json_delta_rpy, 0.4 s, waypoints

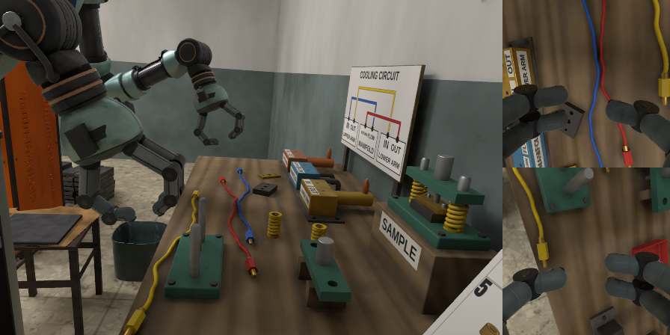R 429 -243 161, 42 17 -89, 91 0 42, 30, tips 0 -25 129, 12 23 130, -12 23 130. L 430 238 162, 42 -18 -89, -91 0 -42, 30, tips 0 25 130, 12 -23 130, -12 -23 130. Base. Camera 590 -625 339, -10 96 -26, 99 12 7

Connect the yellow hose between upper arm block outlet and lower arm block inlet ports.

{"right": {"position": {"x": -17.5, "y": 5.4, "z": -101.6}, "rotation": {"roll": -9.7, "pitch": 22.4, "yaw": -2.9}, "thumb": {"thumb_x": 0.0, "thumb_y": 0.2, "thumb_z": 0.0}, "index": {"index_x": 0.0, "index_y": 0.2, "index_z": 0.3}, "middle": {"middle_x": 0.0, "middle_y": 0.2, "middle_z": 0.3}}, "left": {"position": {"x": -67.4, "y": -2.8, "z": -103.4}, "rotation": {"roll": 9.8, "pitch": 22.1, "yaw": 11.5}, "thumb": {"thumb_x": 0.0, "thumb_y": -0.2, "thumb_z": -0.1}, "index": {"index_x": 0.0, "index_y": 0.4, "index_z": 0.0}, "middle": {"middle_x": 0.0, "middle_y": 0.4, "middle_z": 0.0}}, "base": {"forward": 0.0, "left": 0.1, "turn_left": 0.0}}
